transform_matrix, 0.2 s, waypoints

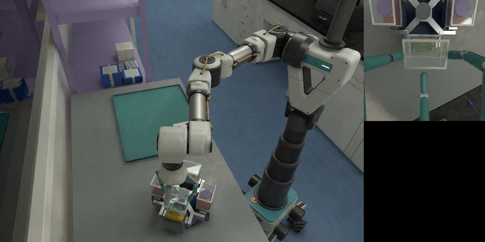R 722 -45 244, -3 -3 -100, -1 100 -3, 62, tips 0 -47 199, 42 27 200, -14 8 195. Base. Camera 1047 353 1054, -50 -56 -66, -75 66 1
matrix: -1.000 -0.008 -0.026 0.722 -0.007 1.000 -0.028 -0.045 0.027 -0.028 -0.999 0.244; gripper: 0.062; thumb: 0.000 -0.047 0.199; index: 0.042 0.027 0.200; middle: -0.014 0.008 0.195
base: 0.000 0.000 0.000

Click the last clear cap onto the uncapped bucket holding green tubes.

matrix: -0.997 -0.006 0.076 0.720 -0.007 1.000 -0.003 -0.050 -0.076 -0.003 -0.997 0.227; gripper: 0.047; thumb: -0.001 -0.023 0.196; index: 0.020 -0.003 0.193
base: 0.000 -0.001 0.000
